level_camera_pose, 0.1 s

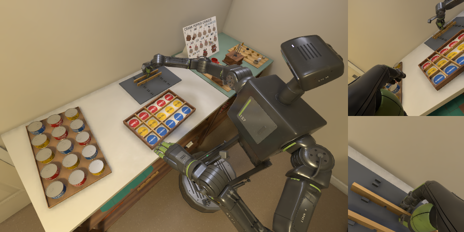R -108 827 980, -3 100 3, -64 -4 77, 1, tips 14 39 125, 24 55 125, 6 56 125, -9 40 61, -20 38 57. L 65 606 251, -19 96 22, 65 29 -70, 96, tips 15 12 123, 21 -106 124, 4 -106 125, -13 -107 122, -28 -104 102. Base. Camera 851, 9 80 60, 99 -12 0
R473707495497600503436496577001t500500500i500500500m500500500r500500500l500500500 L516651313481596522565529430096t500500500i500500500m500500500r500500500l500500500 B500500500

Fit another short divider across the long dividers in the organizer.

R473701495497600503436496576000t501512496i499495498m500494497r500500499l501500500
